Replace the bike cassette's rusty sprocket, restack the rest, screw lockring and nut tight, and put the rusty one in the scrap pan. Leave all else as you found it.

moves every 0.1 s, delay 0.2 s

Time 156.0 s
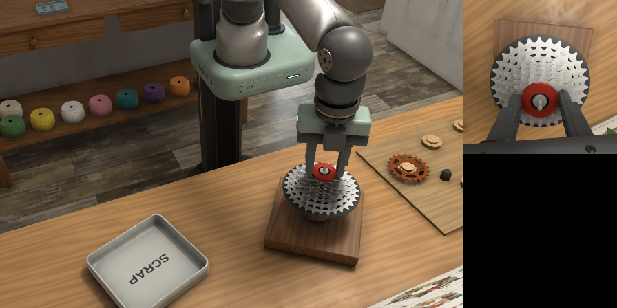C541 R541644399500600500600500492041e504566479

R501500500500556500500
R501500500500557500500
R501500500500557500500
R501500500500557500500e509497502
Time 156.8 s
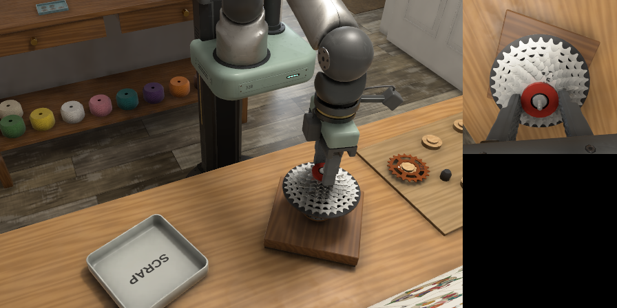C541 R541644399500600500504500400041e512563481

R501500499500557500500
R501500499500557500500
R501500499499557500500
R501500499499557500500
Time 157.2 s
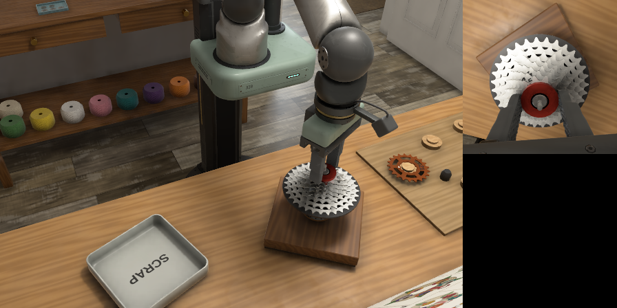C541 R541644399500600500426500433041e518562483

R501500499499556500500
R501500499500557500500
R500500499500557500500
R500500499500557500500
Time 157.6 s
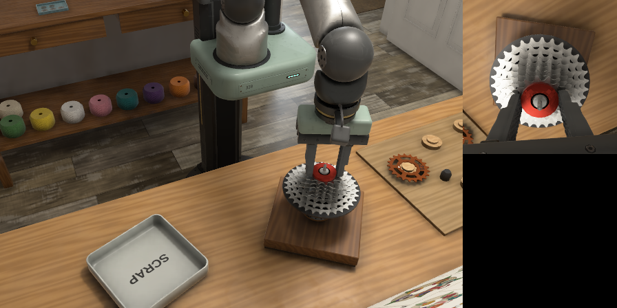C541 R541644399500600500401500513041e523562484

R500501499500557500500
R500501499500557501500
R500501499500557501500
R500501500500557500500
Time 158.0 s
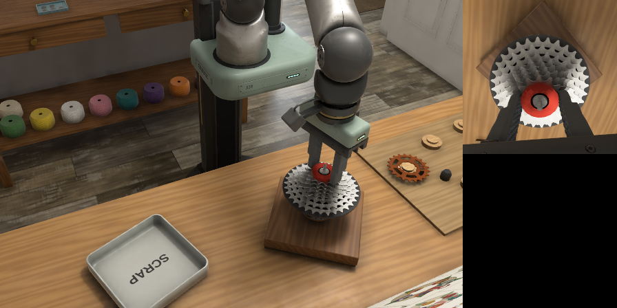C541 R541644399501600500447500585041e529562485

R500501500500557500500
R500501500500556500500
R500501500500549500500
R500501500500541500500
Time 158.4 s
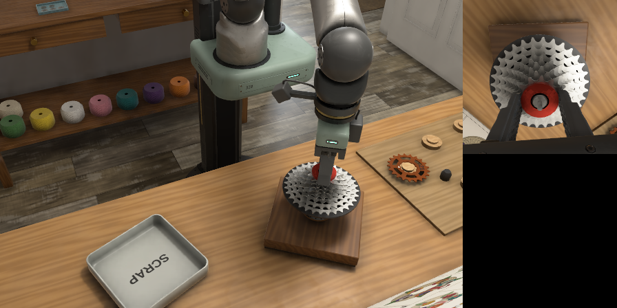C541 R542644399500600500530500595041e535563486

R500501500500530500500
R500500500500519500510
R500500500500510500509
hold
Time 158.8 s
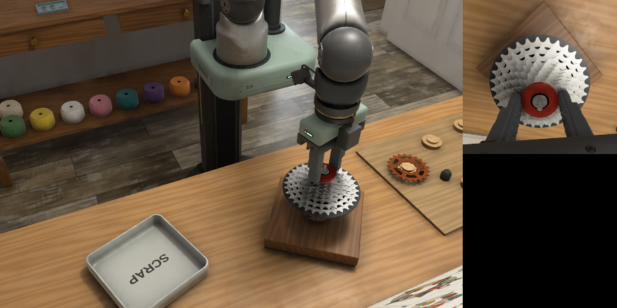C541 R541644399500600500581500559041e539565487

hold
hold
hold
hold
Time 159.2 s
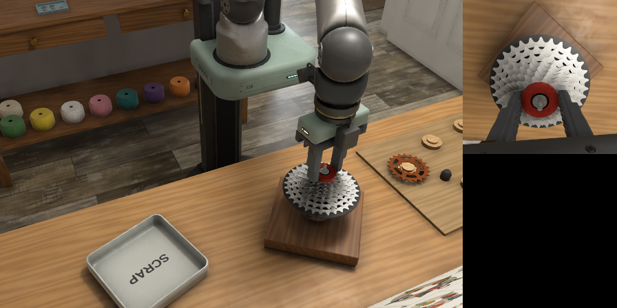C541 R541644399500600500586500552041e539565487

hold
R500501500500476500500
R500501500500452500500
R499500500500444500500
R500500500500443500500
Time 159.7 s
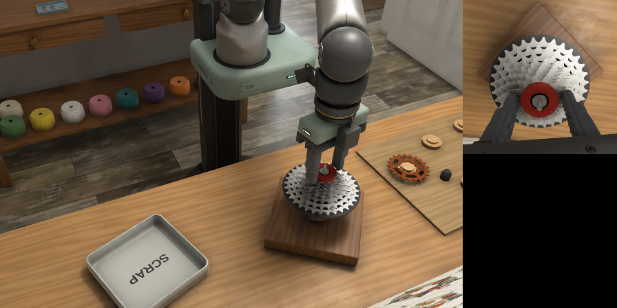C541 R542644399500600500577500564050e538565487

R500500500500443500500
R500500500500443500500
R500500500500443500500
R500500500500443500500
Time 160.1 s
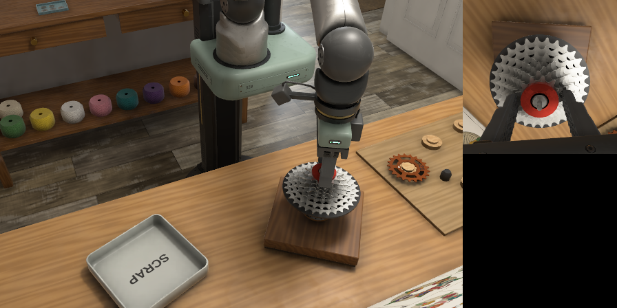C541 R542644399500600500501500600050e533563486

R500500500500443500500
R500500500500443500500
R500500499500444500500
R500500499500444500500
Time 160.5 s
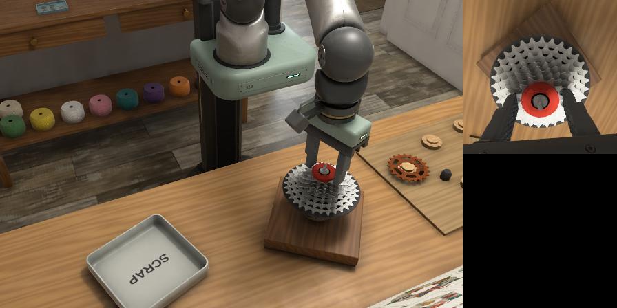C541 R542644399500600500424500565050e527562485

R500500500500443500500
R500500500500443500500
R500500500500444500500
R500500500500445500500
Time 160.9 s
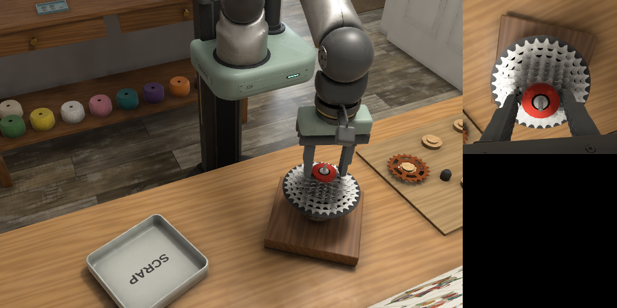C541 R542644399500600500400500496050e522562484

R500500500500451500500
R500500500500459500500
R500500500500470500500
R500500501500481500460
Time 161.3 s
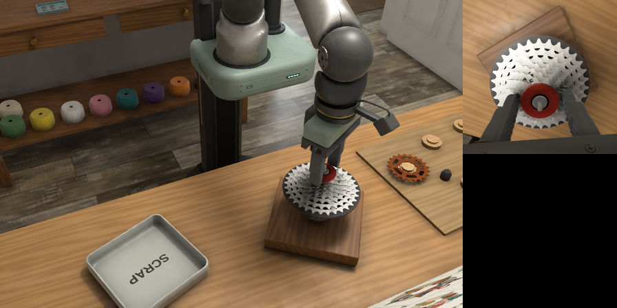C541 R542644399500600500437500422050e517562483

R500500500500491500460
R500500500500497500460
R500500500500500500490
R500500500500500500490
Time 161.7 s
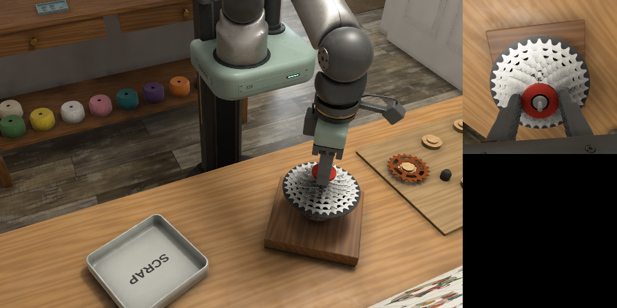C541 R542644399500600500473500404041e515562482

R500500500500500500490
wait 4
R500500500500522500500
R500500500500544500500
R500500500500551500500
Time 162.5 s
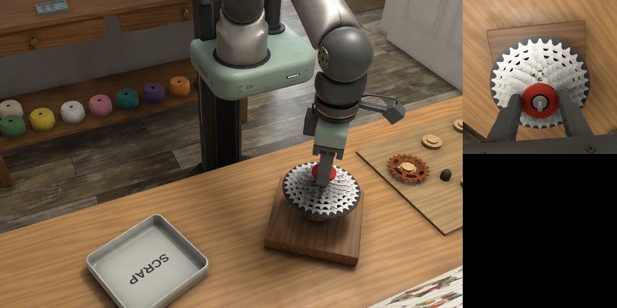C541 R542644399500600500474500404041e515562482

R500500500500552500500
R500500500500552500500
R500500500500552500500
R500500500500551500500
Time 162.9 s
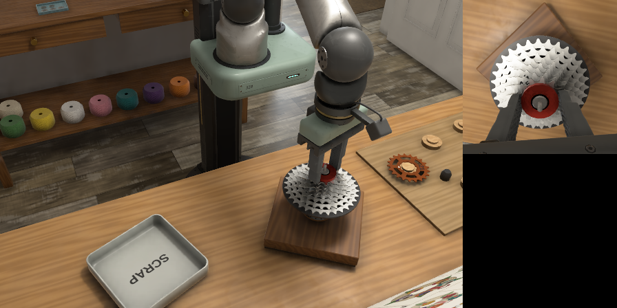C541 R541644399500600500422500437041e519562483

R500500501500551500500
R500500501500552500500e508501502
R501500501500552500500
R501500500500552500500
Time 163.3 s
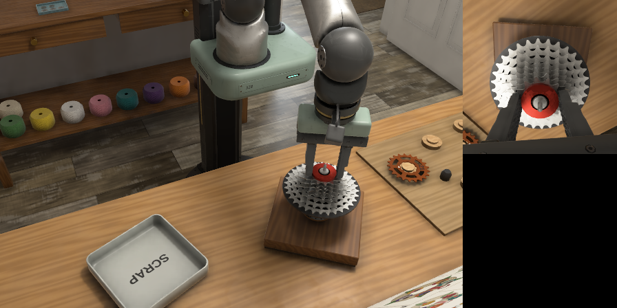C541 R541644399500600500402500521041e525562485

R501499500500551500500
R501499500500551500500
R501499500500552500500
R501499500500552500500
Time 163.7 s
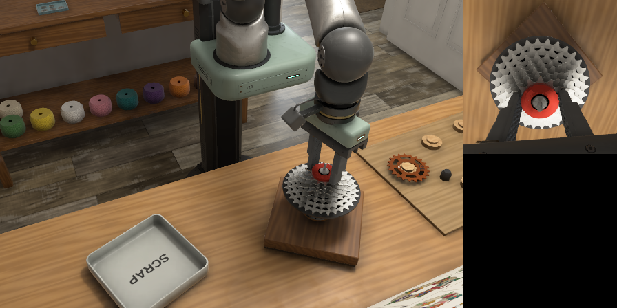C541 R541644399500600500446500584041e529562485

R501499500500551500500
R501499500500547500500
R501499500500540500500
R501499499500530500500
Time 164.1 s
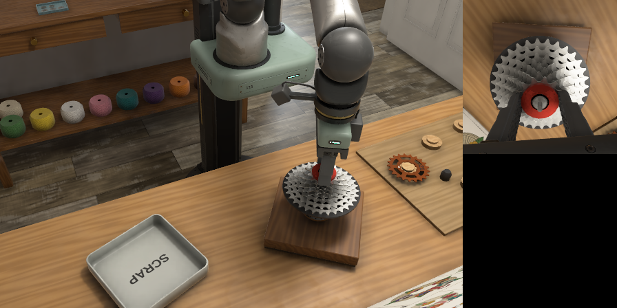C541 R541644399500600500521500598041e534563486

R501499499500520500500
R501499499499510499500
hold
hold
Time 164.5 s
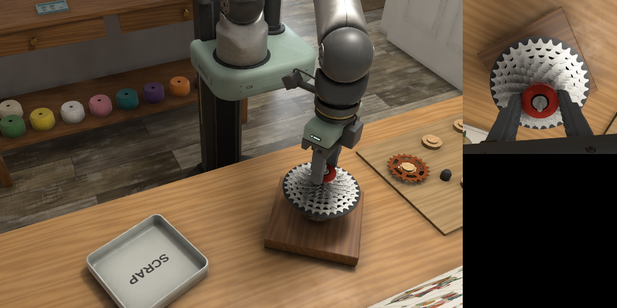C541 R541644399499600501563500578041e537565487

R501499499500501500510
R501499499500501500508
hold
hold
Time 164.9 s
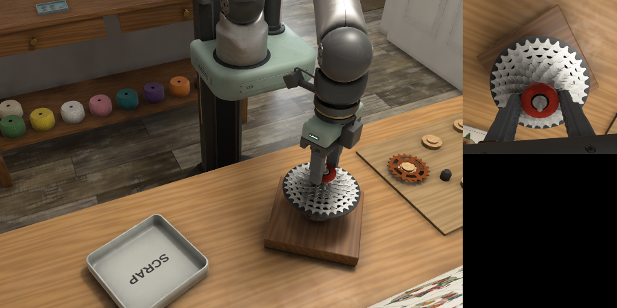C541 R541644399500600500565500576052e537564487

hold
hold
R500491500500490500500
R500482500500479500500
R503473502500467500500
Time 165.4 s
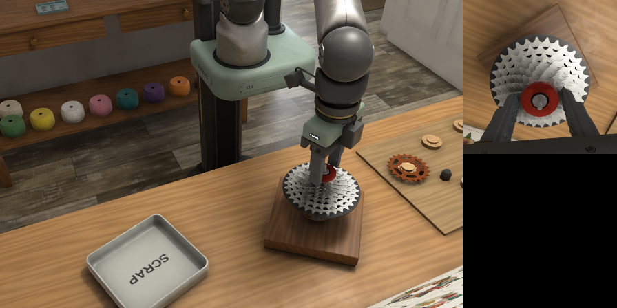C541 R542643399500600500564500577049e537564487

R509472504500457500500
R521484509500454500500
R533502514500453500483
R542514517500453500500
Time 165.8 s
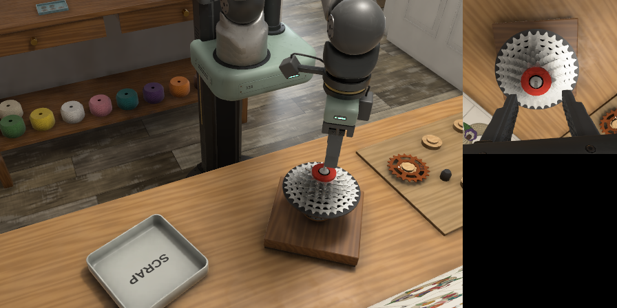C541 R544632400500600500514500599049e534561489

R546518519500453500500
R548520520500453500500
R548520520500453500500
R548519520500454500500
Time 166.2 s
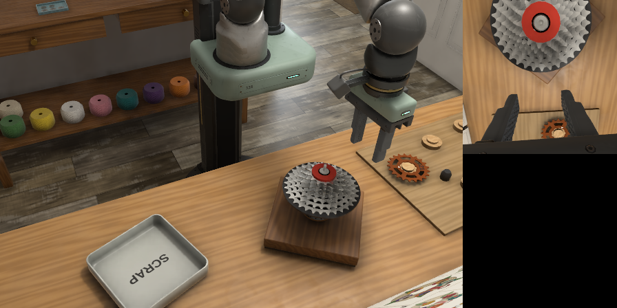C541 R563638408500600500445500583034e536559492

R548520520500454500500
R548520520500453500500
R548520520500453500500
R547521520500453500500
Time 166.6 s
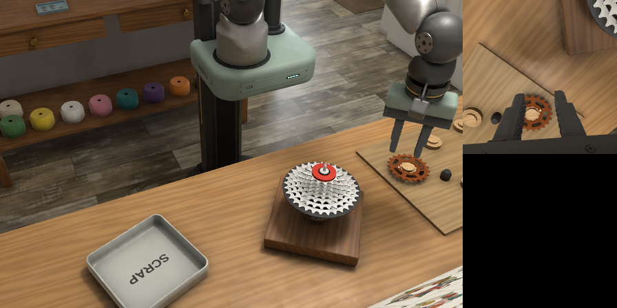C541 R585647417500600500404500526032e542561493

R547522519500453500500
R543525517500454500500
R536528515501453500500
R523525510500453500500
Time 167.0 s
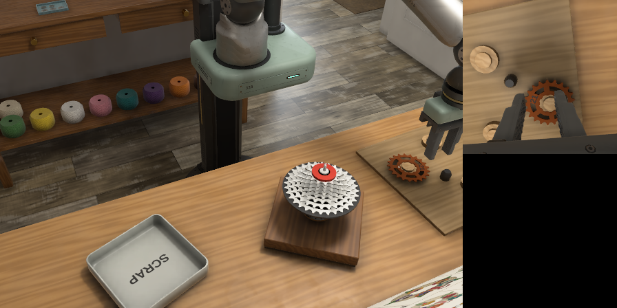C541 R606657425500600500410500456032e549567491

R511519504500457500500
R503510501500473499500
R501504500
hold
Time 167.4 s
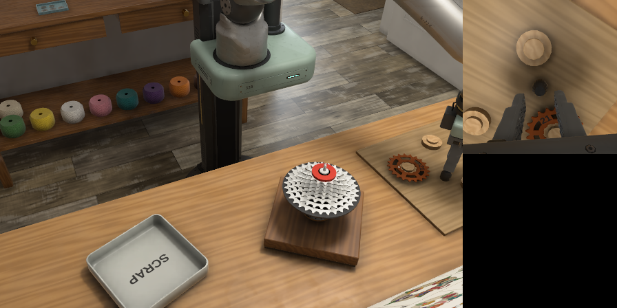C541 R614667429500600500456500410032e553574487

hold
hold
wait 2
R499506500
R499512500
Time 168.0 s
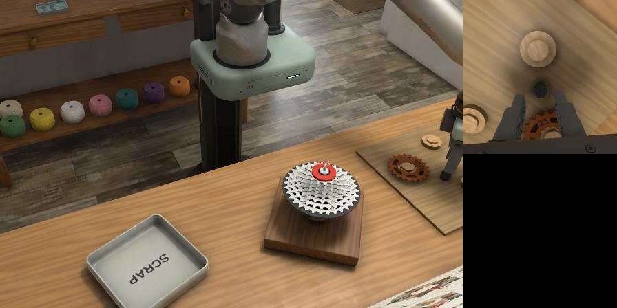C541 R614667429500600500459500409032e552574486

R500515500
R500515500
R500513500
R500509499
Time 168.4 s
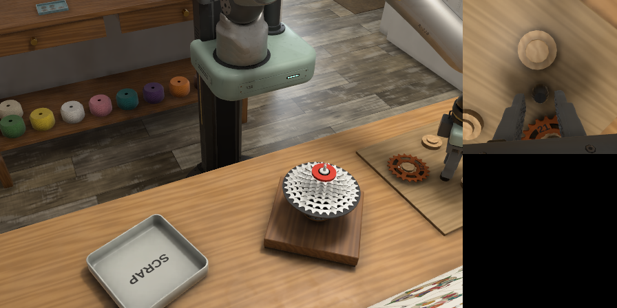C541 R614671429500600500459500409032e553576485

R500504500
hold
hold
hold
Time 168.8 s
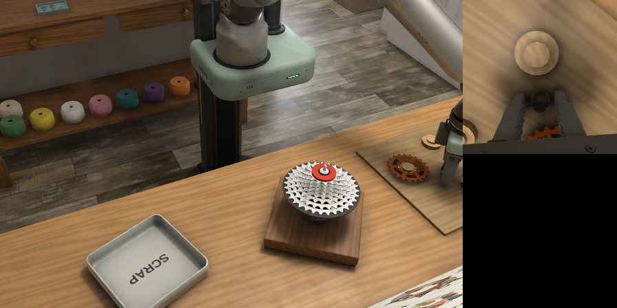C541 R614675429500600500459500409032e554578484

R500500500500500500467
hold
hold
hold
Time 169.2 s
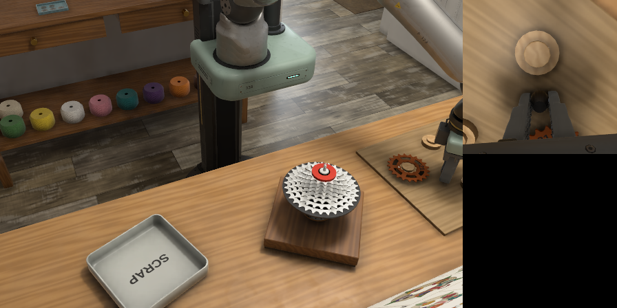C541 R614675429500600500459500409018e554578484

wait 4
R500493500500496500500
R498484499500492500500
R491473496500485500500
R483467493500477500500
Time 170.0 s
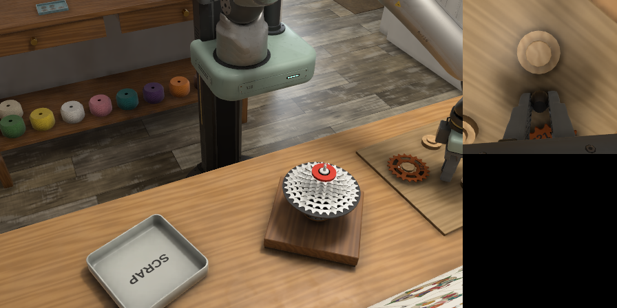C541 R614673429500600500463500407018e553577484

R471468488500475501500
R463472485500475500500
R459477483500474500500
R457480482500474500500
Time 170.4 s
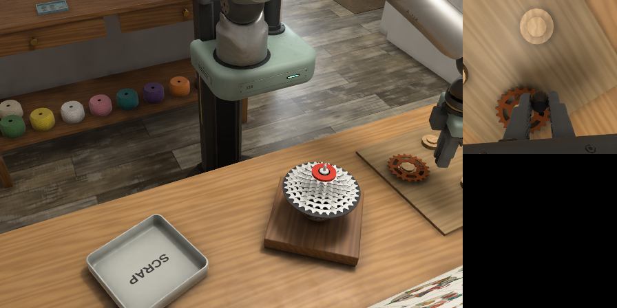C541 R604660425500600500495500400018e545571485

R456482482501475501500
R456481481500475501500
R456481481500474500500
R456481482500474500500e469495496
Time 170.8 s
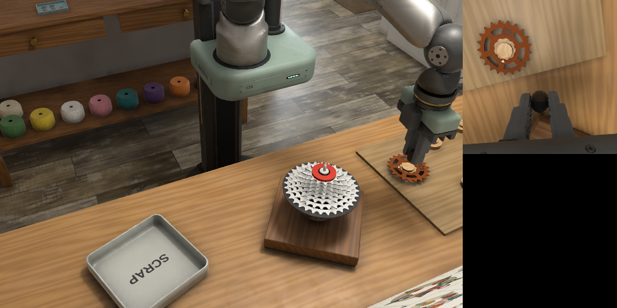C541 R585651417500600500534500406018e532565484

R456481482500475500500
R457481481500475500500
R457481482500474500500
R457482482500474500500
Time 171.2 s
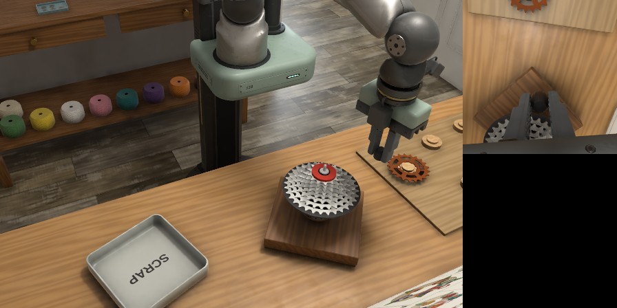C541 R566642409500600500567500426018e518563482

R459485483500475500500
R463490484500475501500
R474498489500474501500
R485505494500476500500
